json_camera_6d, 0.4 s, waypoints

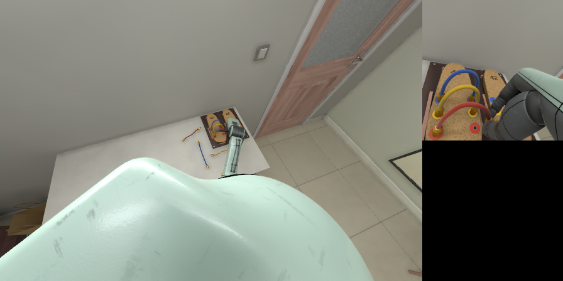R 110 -71 988, -15 36 92, 25 -89 39, 0, tips 19 42 149, 21 70 150, 8 54 76, -13 51 67. Base. Head 43 60. Camera 1721, 0 -50 -87
{"arm": {"position": [0.110, -0.071, 0.988], "rotation": [-0.957, -0.286, -0.048, 0.245, -0.887, 0.391], "gripper": 0.000, "thumb": [0.019, 0.042, 0.149], "index": [0.021, 0.070, 0.150], "middle": [0.008, 0.054, 0.076], "ring": [-0.013, 0.051, 0.067]}, "base": [0.000, 0.000, 0.000], "head": [0.742, 1.049]}

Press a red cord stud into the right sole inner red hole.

{"arm": {"position": [0.100, -0.068, 0.993], "rotation": [-0.821, -0.530, -0.211, 0.413, -0.808, 0.420], "gripper": 0.000, "thumb": [0.022, 0.062, 0.142], "index": [0.024, 0.051, 0.143], "middle": [0.008, 0.054, 0.076], "ring": [-0.013, 0.051, 0.067]}, "base": [0.000, 0.000, 0.000], "head": [0.742, 1.049]}
